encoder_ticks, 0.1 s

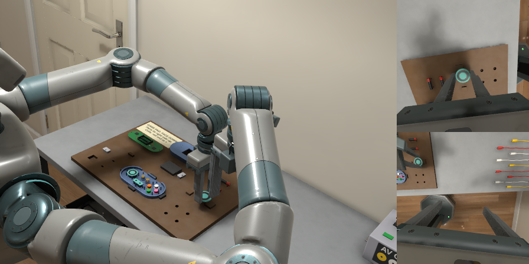R joints 123 65 -91 119 -63 108 -122, 443 -368 278, 0 0 -100, 0 -100 0, 128. L joints 97 4 -98 85 -83 82 1, 591 -89 53, 0 0 -100, -98 -18 0, 45. Torso joints 594. Base. Camera -91 -901 945, 52 66 -54, 81 -58 6
3446,2793,1011,3401,1327,3276,655,128,3147,2094,927,3019,1103,2986,2058,45,594,0,0,2048

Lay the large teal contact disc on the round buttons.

3447,2792,1012,3401,1328,3277,656,128,3166,2192,921,3189,1098,2975,2128,42,593,0,0,2048
